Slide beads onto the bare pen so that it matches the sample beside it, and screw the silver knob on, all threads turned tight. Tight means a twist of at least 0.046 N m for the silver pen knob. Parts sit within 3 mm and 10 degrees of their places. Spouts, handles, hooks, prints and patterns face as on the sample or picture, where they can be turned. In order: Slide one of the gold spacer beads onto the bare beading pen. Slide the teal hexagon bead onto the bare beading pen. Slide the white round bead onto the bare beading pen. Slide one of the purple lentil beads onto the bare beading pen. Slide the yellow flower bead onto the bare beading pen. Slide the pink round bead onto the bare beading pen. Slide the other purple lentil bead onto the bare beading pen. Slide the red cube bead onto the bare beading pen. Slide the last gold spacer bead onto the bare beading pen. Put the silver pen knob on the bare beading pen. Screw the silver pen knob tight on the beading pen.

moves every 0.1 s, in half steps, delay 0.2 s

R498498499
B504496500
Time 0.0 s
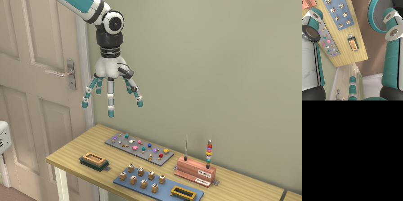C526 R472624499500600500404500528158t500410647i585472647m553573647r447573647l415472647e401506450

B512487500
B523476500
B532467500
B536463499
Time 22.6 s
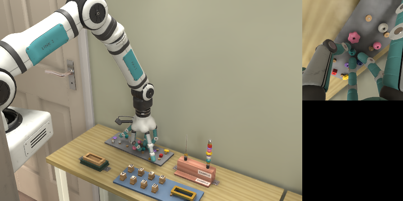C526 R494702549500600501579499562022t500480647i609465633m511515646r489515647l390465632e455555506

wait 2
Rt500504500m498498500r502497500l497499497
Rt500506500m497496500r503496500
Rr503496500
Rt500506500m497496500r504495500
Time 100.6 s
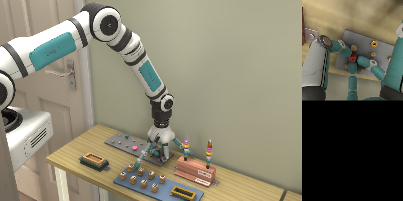C526 R512706536500600500466500594017t500484633i612463629m510514633r490513633l388463630e465561498

Rt500501499m499499499r501499499
Rt500503497i497501503m498498497r502498497l502501501
Ri494502505l504501504
Rl505502505
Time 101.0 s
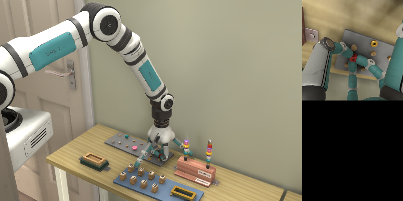C526 R512706536500600500466500594011t500487634i612463629m508511634r492511634l388463630e465561498

Ri494502505m499498498l506502505
Ri494502505r501498499
Ri494502505
Ri494502504
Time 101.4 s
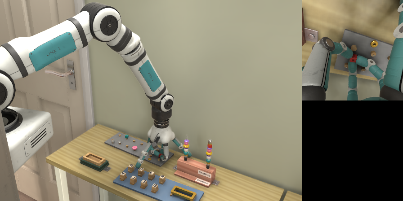C526 R512706536500600500466500594011t500487633i607465634m508511632r492511632l392465634e465561498

R498492499
R498480499
R498460499500504500500i498501501
R501440498500510500500
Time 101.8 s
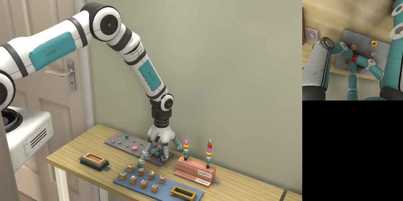C526 R512705536500600500466500594011t500487633i599467640m508511632r492511633l400468640e465561498

R503420499500524500500
R507402500500542500500
R513390502500562500500
R521386504500576500500
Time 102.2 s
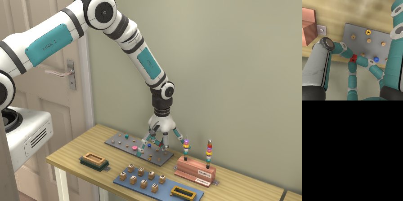C526 R512691537500600500479500598011t500487633i598468640m508511632r492511633l400468640e462552496

R531386504500584500500
R539388502500588500500
R547394495499588502500
R553400485499584502500
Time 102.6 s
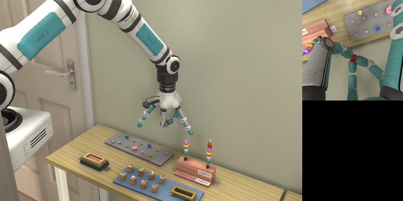C526 R518667537500600500536499593011t500487633i598468640m508511632r492511633l400468640e457539490

R551420466500582500500
R542450446500586500500
R531490432500588500500m498499499r502499498
R519530424500586500500
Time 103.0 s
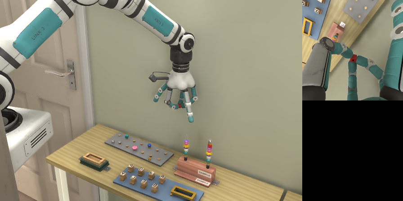C526 R529648532500600500585500553011t500487633i598468640m508511632r492511633l400468640e456533484

R510556434500576500500
R502568456498562499500
R500562478499542497500
R497548491501522498500
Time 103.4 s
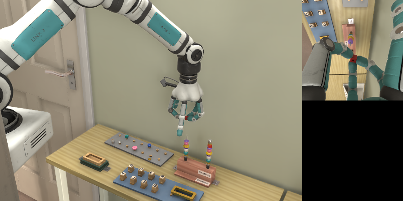C526 R533655518499600500600501496011t500487633i598468640m508512632r492511632l400468640e460533479

R498526496500508500500
R497510498500502500500
hold
hold
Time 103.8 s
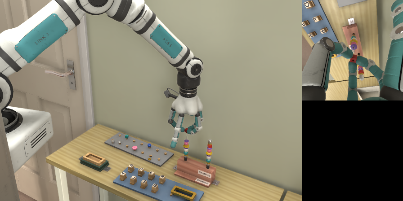C526 R533665516500600500598500480011t500487633i598468640m508512633r492511632l400468640e463538479

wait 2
R500506500
R502512501
R500512500
R498510499
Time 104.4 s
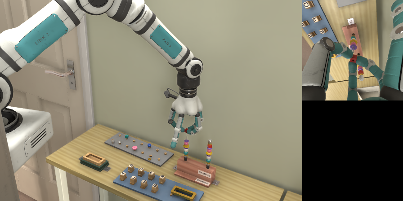C526 R533665517500600500598500480011t500487633i598468640m508512633r492511632l400468640e464538480

R497508498
R497508498
R497512498
R498518499
